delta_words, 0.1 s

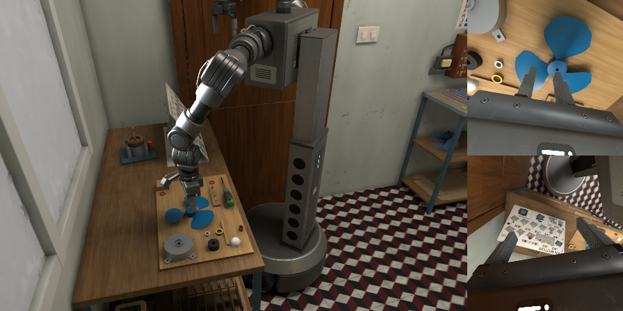R -45 308 1590, 1 100 0, 70 -1 -71, 110. L -161 767 935, 0 100 0, -36 0 93, 33. Base. Camera 842, -1 52 86, 100 2 0

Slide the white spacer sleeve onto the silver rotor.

R right 0 L right 33 down 1 near 48 tipaway 0 B500500500
